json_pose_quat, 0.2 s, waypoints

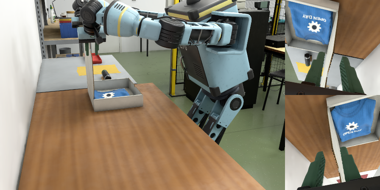R 625 -282 308, 0 52 -86, -100 1 0, 28. L 623 124 309, -1 -51 -86, 100 -1 0, 28. Base. Camera 747 1345 561, -26 -90 -35, -96 28 0
{"right": {"position": [0.625, -0.282, 0.308], "rotation": [0.190, -0.677, 0.685, 0.190], "gripper": 0.028}, "left": {"position": [0.623, 0.124, 0.309], "rotation": [0.187, 0.685, 0.679, -0.189], "gripper": 0.028}, "base": [0.000, 0.000, 0.000]}

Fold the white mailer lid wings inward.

{"right": {"position": [0.625, -0.273, 0.292], "rotation": [0.191, -0.677, 0.685, 0.190], "gripper": 0.021}, "left": {"position": [0.623, 0.115, 0.293], "gripper": 0.021}}
